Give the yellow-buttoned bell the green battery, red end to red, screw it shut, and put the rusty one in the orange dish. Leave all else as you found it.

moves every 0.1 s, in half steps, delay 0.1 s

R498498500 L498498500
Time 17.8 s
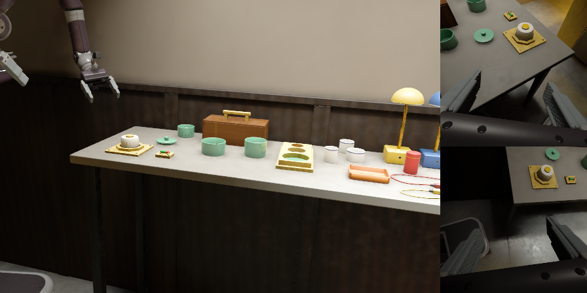C516 R360540503535576555593474476094e320431484 L393561606554559440421512440094e346461630

B501498502
B502493508
B504486516
R500500494 L500498494 B507478524
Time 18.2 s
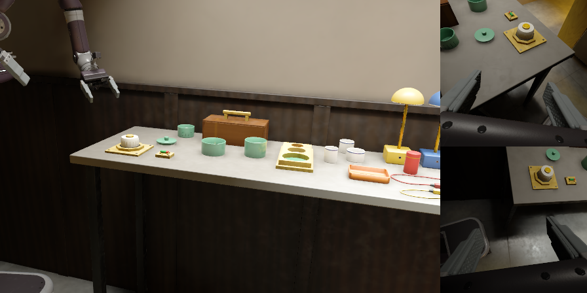C516 R361540503534576555594474478094e322431482 L393561607555559441422512439094e345461628

B510471532
B512464540
B514459547
R500500498 B516453553
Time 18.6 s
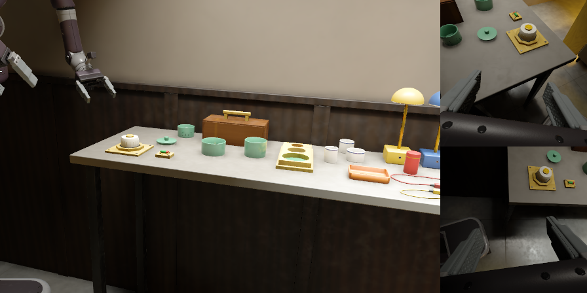C516 R370540497528576559596474489094e333431472 L390561603562559448429512430094e341461620

B519448559
B521443565
B522439570
B523436573
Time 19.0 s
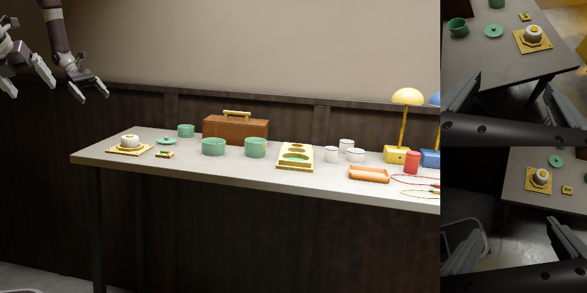C516 R386540490517576563596474507094e354431459 L386561599570559460443512419094e334461606

B525433576
B526431579
B527430581
B527430580
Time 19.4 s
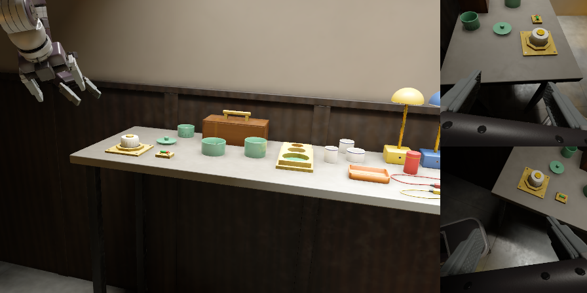C516 R407540486502576565592474528094e383431449 L382561592577559477463513408094e330461588

B527430580
B526431579
B525433578
B524435574
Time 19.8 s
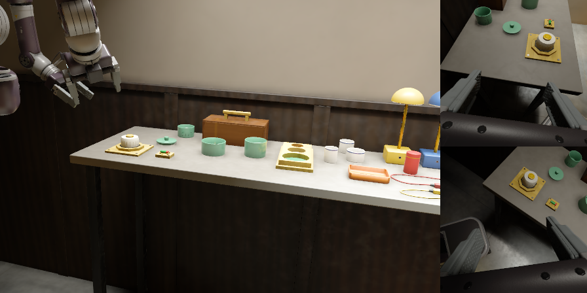C516 R429540487487576564583474548094e414431445 L380561584580559495485513402094e330461568

B523438570
B521442565
B519447561
B517452555
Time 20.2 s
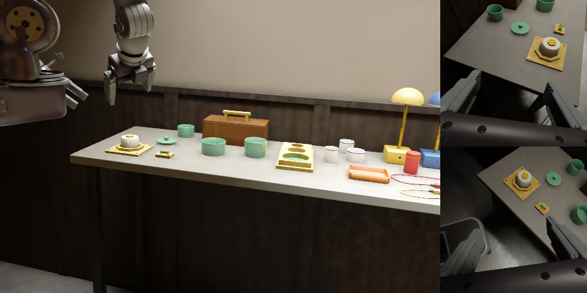C516 R447540492475576560573474564094e440431448 L381561578580559511504513401094e334461552

B515457549
B512464542
B510470534
B508477526
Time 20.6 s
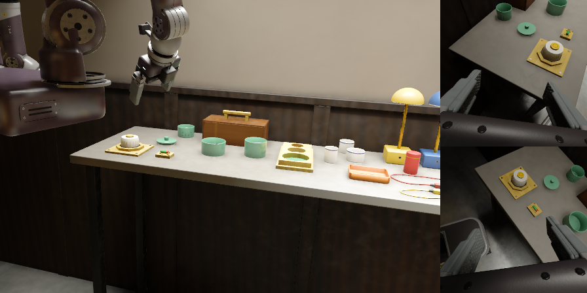C516 R457540496468576557565474572094e453431451 L381561574578559520516512402094e337461544

B505484518
B502492510
hold
hold
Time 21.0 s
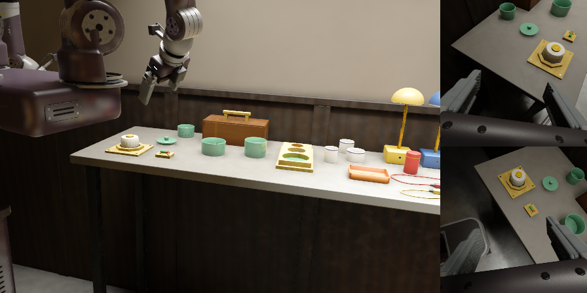C516 R460540498465576555561474574094e460431454 L381561573577559524520512403094e339461540

hold
hold
hold
hold
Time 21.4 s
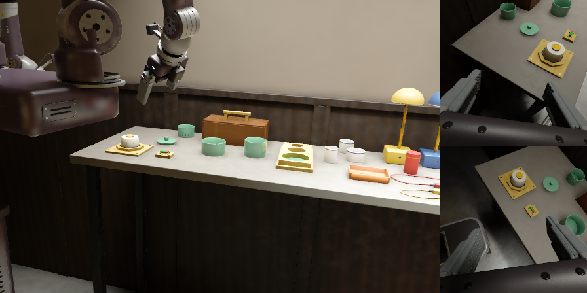C516 R459540498466576555561474574094e460431454 L381561573577559523520512403094e339461540

hold
hold
R503506514498504502500 L502498496511508509500
R510516534494508504500 L508496494523520521500
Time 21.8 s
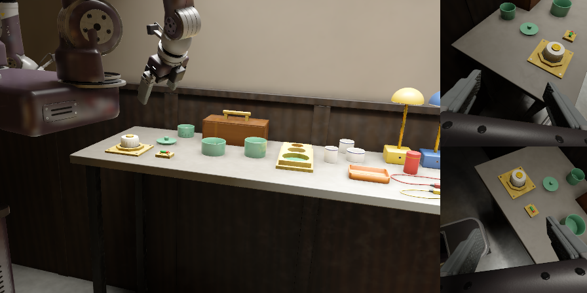C516 R460541499466576555562474574094e461431455 L381561572576560524518515403094e340460540

R519532565486514507500 L515494489540540536500
R527546591482518509500 L521494487555558549500
R530554609481522511500 L525494485561572557500
R532556612480526509500 L527496485561578559500
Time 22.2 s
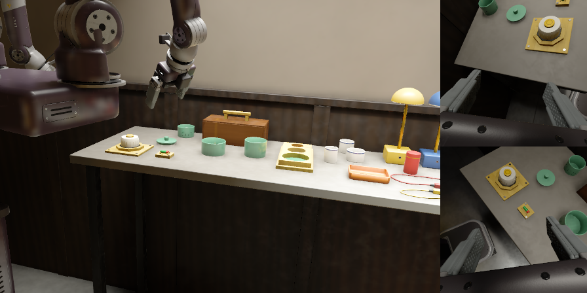C516 R465550516467580549572487569094e467438470 L385560570563574522473548416094e349453533

R530552607480526507500 L529498484557586555500
R525544593484522507500 L531498484553592553500
R517528563490516505500 L533500482549596550500
R510514536496510502500 L537502482544598546500
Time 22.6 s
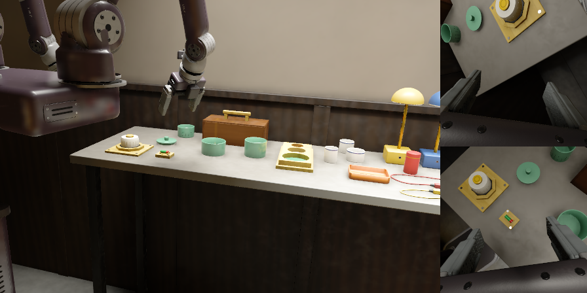C516 R470560535469585544581500558094e470448485 L392560567545587520416549476094e360449524

R505504514 L539504482538600542500
L541506482534602538500
L543508484532604534500
L543510484530606531500
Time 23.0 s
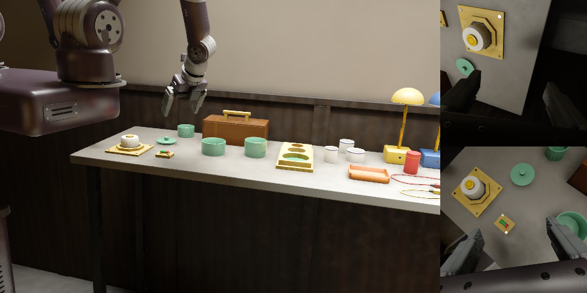C516 R471560537470585544582500557094e471449487 L400562564532593516417519552094e369449522

L543510484527608527500
L545512484525608523500
L545514484523608521500e536514508
L543516484523610521500e538516508
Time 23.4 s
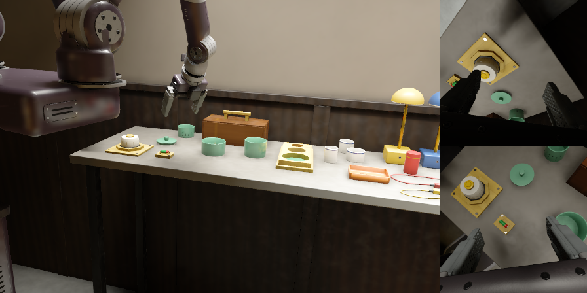C516 R471560537470585544582500557094e471449487 L410565560526596512478493597094e377451522

L541516486521610519500e536520504
L539518486519610517500e532522504
L537518486517610517500
L535520486517612517500
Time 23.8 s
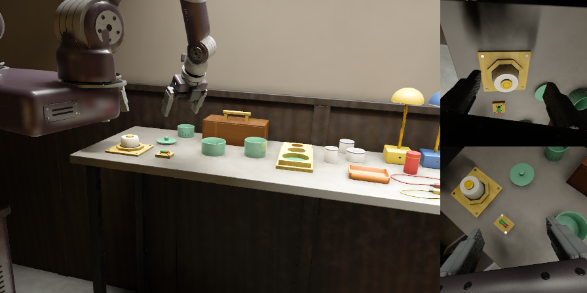C516 R471560537470585544582500557094e471449486 L419569558520598508556482581094e384455523

L533520486515612515500
L531522488511612515500
L528522491509612518500
L522524491507610520500
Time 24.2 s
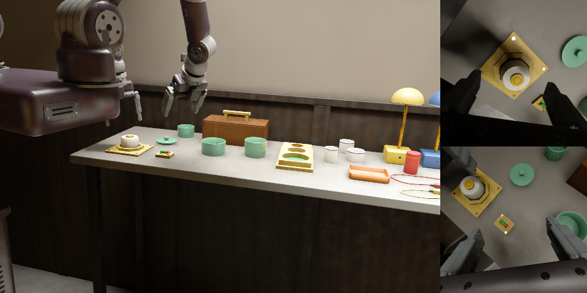C516 R471560537470585544582500557094e471449486 L425573555513599504597486522094e389459524

L518522493503600518500
L514520493499586516500
L508512496499558510500
L502506496500530506500
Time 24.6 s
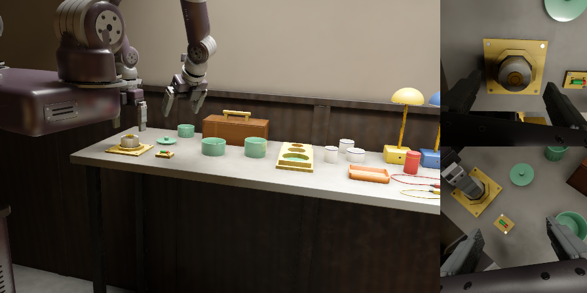C516 R471561537470585544582500557094e471449486 L429578554501600500588500452094e397466525

hold
L498498498500502500500
hold
hold
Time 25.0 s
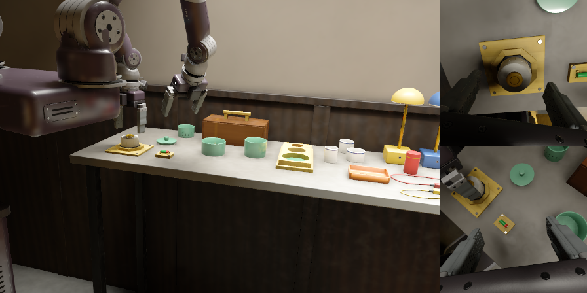C516 R471561537470585544582500557094e471449486 L429578554500600500585500448094e398467525

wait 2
R498498496
R496496496 L496498498
hold
R498498498498500500500
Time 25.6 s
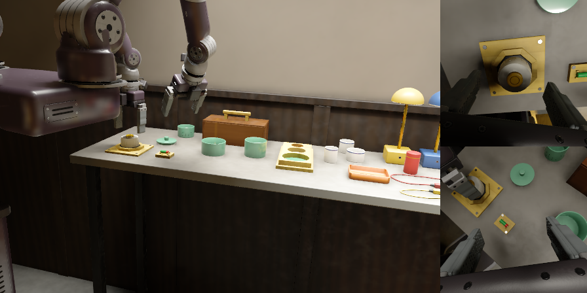C516 R471560537470585544582500557094e470448486 L429578554500600500585500448094e397466525

L498498498
hold
L500504496500500500484
L502514494
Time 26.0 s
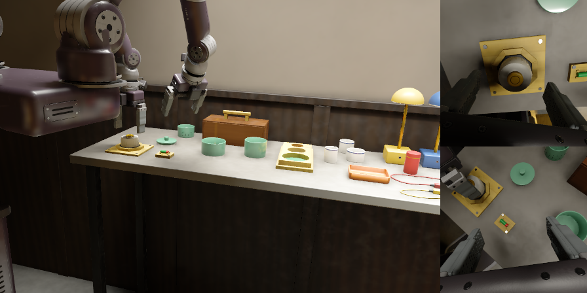C516 R471560537470585543582500557094e470448486 L429579554500600500585500448080e398467525

L502530494
L500544496500502498500
L498544498
L498530500
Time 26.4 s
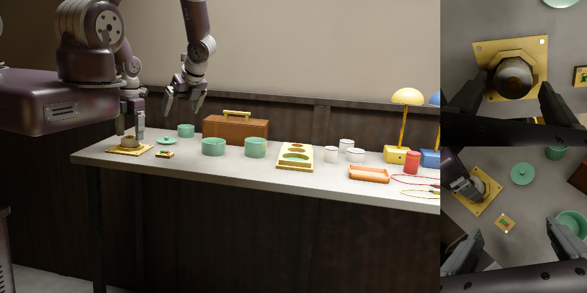C516 R471560537470585543582500557094e470448486 L429587553500600500585500447078e400473526

L498514498
L498504498
hold
hold
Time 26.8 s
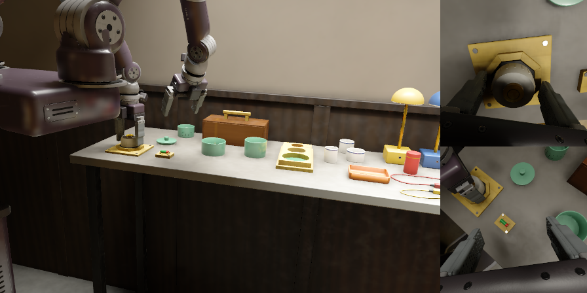C516 R471560537470585543582500557094e470448486 L429589553500600500585500447078e400474527

L498498500500498500460
L500498500500498500460
L500498498500500500460
L498498498500502500490
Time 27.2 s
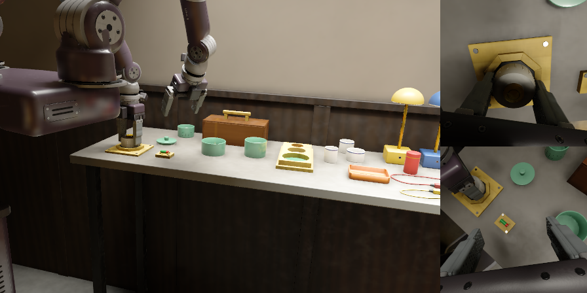C516 R471560537470585543582500557094e470448486 L429589553500600500585500448058e400474527

L498498498500500500490
L498498498500500500490
hold
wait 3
L498498500502454500500
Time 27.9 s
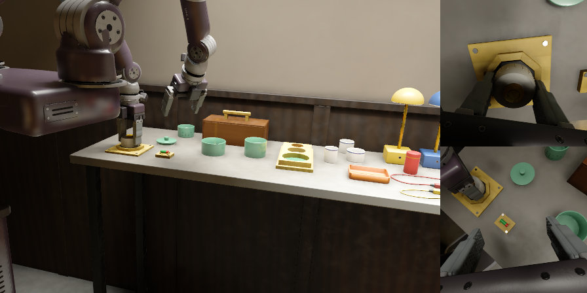C516 R471560537470585543582500557094e470448486 L429589553500600500585500447058e400474527

L498498500502408500500
L498498498500386500500
L498498498500384500500
L498498498500384500500
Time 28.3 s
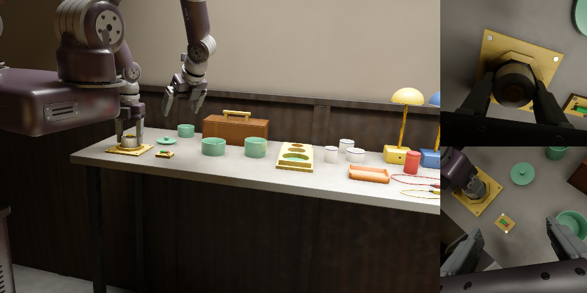C516 R471560537470585543582500557094e470448486 L429589553500600500600500506058e400474527

L498498498500386500500
L498498498500386500500
L498498498500386502500
L498498498500386502500
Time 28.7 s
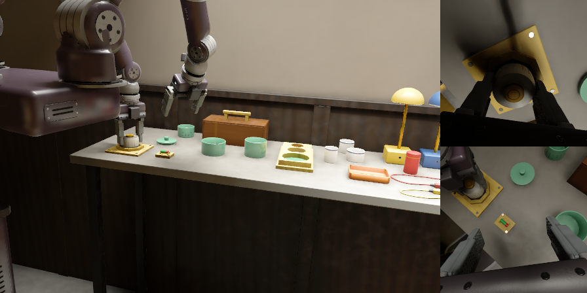C516 R471560537470585543582500557094e470448486 L429589553500600500570499571058e400474527

L498498498500386500500
L496498498500386500500
L496498498500386500500
L496498496500386502500
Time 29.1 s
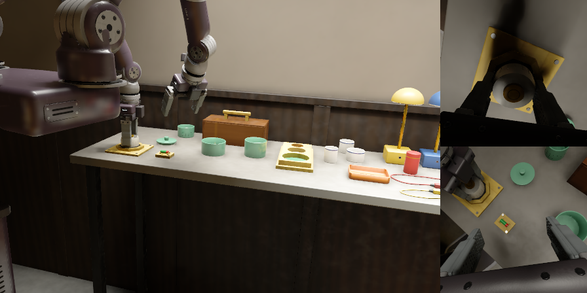C516 R471560537470585543582500557094e470448486 L429589553500600500486500599058e400474527

L498498496500386502500
L498498496500386500500
L498498496500386500500
R498498498 L498498496498386500500
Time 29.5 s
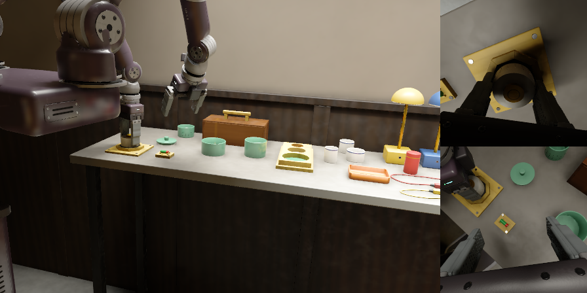C516 R471560537470585543582500557094e470448486 L429589554500600501418499557058e401474527

L498498496498386500500
L498498496500386500500
L498498496500386500500
L498498496500386500500
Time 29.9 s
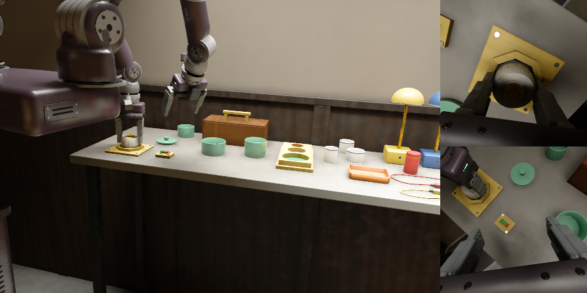C516 R471560537470585543582500557094e470448486 L429589554500600500402500479058e400474527

L498498496500386500500
L500498496500386500500
L500498496500386500500e496506498
L500500496500386500500
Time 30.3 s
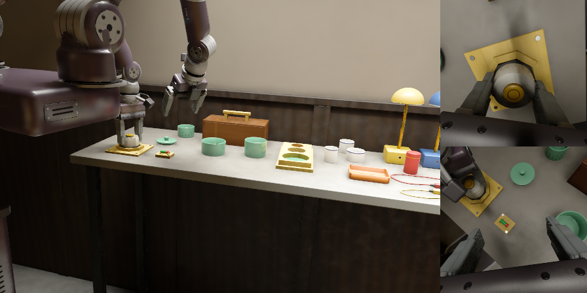C516 R471560537470585543582500557094e470448486 L429589554500600500449500414058e400474527

L500498496500384500500
L500498496500386500500
L500500498500394500500
L500500498500432500500
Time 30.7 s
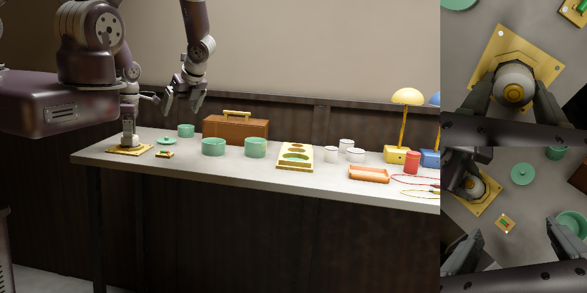C516 R471560537470585543582500557094e470449486 L429589553500600500528500404058e400474527

L500500498500472500514
hold
hold
hold
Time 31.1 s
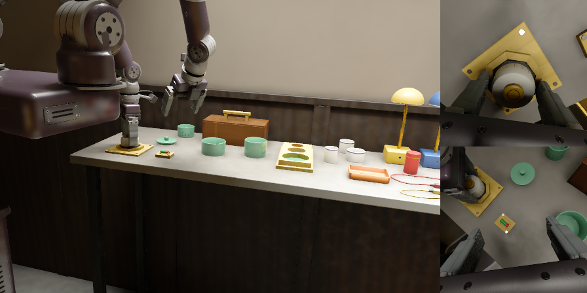C516 R471560537470585543582500557094e470449486 L429589553500600500548500412072e400474527

L498496498500508498500
L498496498500546498500
L498498498500588500500
L498500500500610500500
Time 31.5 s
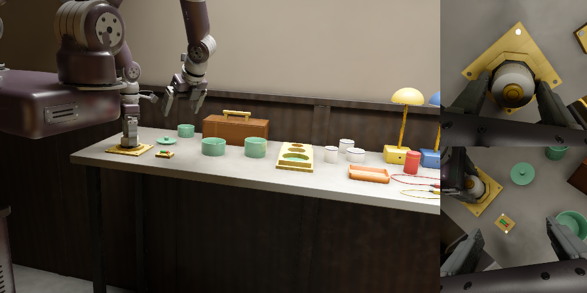C516 R471560537470585543582500557094e470449486 L429589553501600500528500404072e400474527

L498498500500614500500
L498498498500614500500
L500498498498614500500
L500498498498614500500
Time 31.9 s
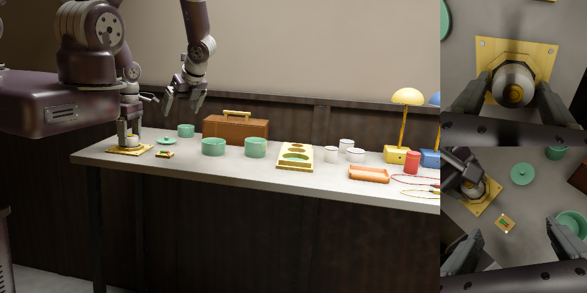C516 R471560537470585543582500557094e470449486 L429589553500600500449500414072e400474527

L498498500500614498500
L498498498500614498500
L498498498500614500500
L498498498500614500500
